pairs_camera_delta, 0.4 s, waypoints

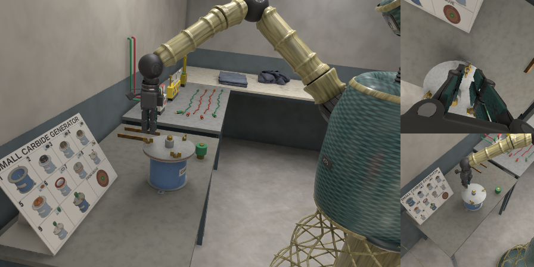R -194 -24 1068, -10 90 42, 2 -42 91, 22. Camera 660, 10 -91 -41

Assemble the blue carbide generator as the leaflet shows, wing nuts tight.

position x=+26 y=-39 z=-8 rotation rx=+1.6 ry=-15.0 rz=-6.8 grip=+14
